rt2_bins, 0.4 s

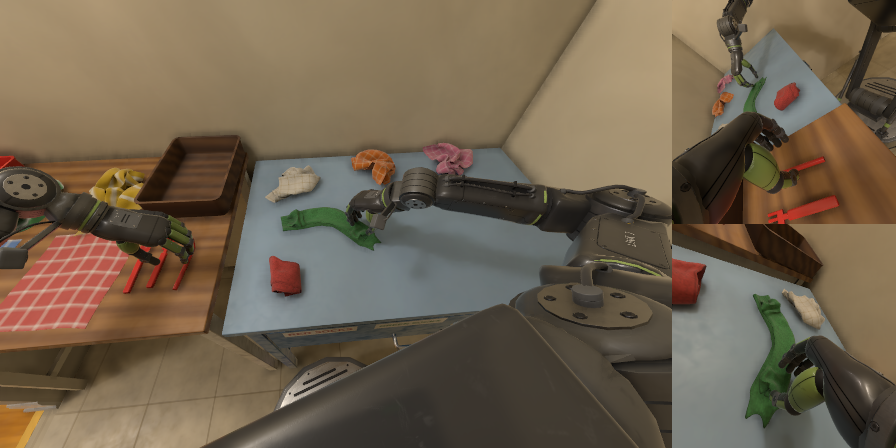R 425 -237 867, 0 1 -100, 90 45 1, 36, tips 15 21 125, 21 72 125, 4 73 125, -12 73 122, -27 75 110. L 456 212 933, -1 1 -100, 22 97 0, 44, tips 15 -17 124, 21 -76 126, 4 -76 125, -13 -77 122, -28 -79 109. Base. Head -22 52. Camera 92 -28 1374, 57 -23 -79, -37 -93 0

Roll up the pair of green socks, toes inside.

0 131 130 115 128 127 128 159 128 128 128 128 128 128 128 128 128 128 128 128 128 128 128 128 128 128 128 128 128 137 128 128 128 128 128 128 128 128 128 128 128 128 128 128 128 128 128 128 128 128
